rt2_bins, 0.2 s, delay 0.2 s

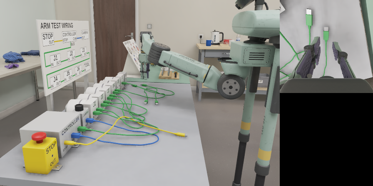R 656 -456 70, 0 0 -100, -44 -90 0, 30. Base. Camera 462 1048 398, 15 -95 -28, -99 -15 0

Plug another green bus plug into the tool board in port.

0 128 128 113 128 128 126 191 128 128 128
